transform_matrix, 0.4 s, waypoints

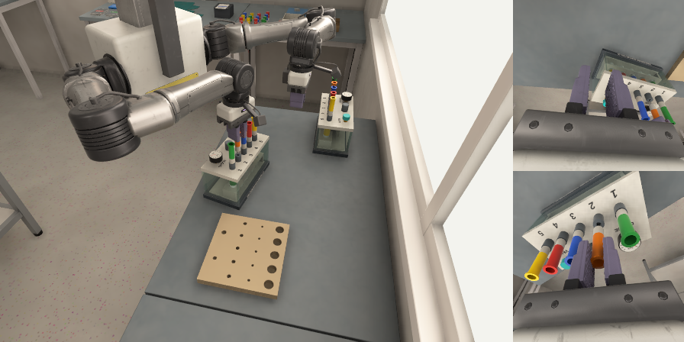R 397 -16 220, 0 0 -100, 3 -100 0, 15. L 440 200 251, 0 0 -100, 44 -90 0, 23. Base. Camera 928 -518 739, -50 55 -67, 74 68 1
right matrix: 1.000 0.031 0.001 0.397 0.031 -1.000 0.000 -0.016 0.001 0.000 -1.000 0.220; gripper: 0.015
left matrix: 0.898 0.440 0.001 0.440 0.440 -0.898 -0.001 0.200 0.001 0.001 -1.000 0.251; gripper: 0.023
base: 0.000 0.000 0.000

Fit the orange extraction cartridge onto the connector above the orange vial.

right matrix: 0.995 0.101 0.000 0.398 0.101 -0.995 0.000 -0.016 0.000 0.000 -1.000 0.215; gripper: 0.012
left matrix: 0.898 0.440 0.001 0.440 0.440 -0.898 -0.001 0.200 0.000 0.001 -1.000 0.251
